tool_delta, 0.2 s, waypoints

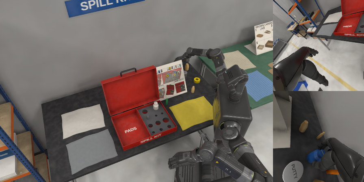R 333 1426 1698, 0 100 0, -96 0 27, 39, tips 15 19 125, 24 73 125, 6 74 125, -10 41 66, -21 39 60. L 185 1147 564, 0 100 0, 98 0 -19, 96, tips 15 12 123, 21 -106 124, 4 -106 125, -13 -107 122, -28 -104 102. Base. Camera 1484, -4 71 70, 100 5 0

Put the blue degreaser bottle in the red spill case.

R500499500500500500484t502518496i499494499m500495498r500500497l500500497 L499500500500500500500 B500500500
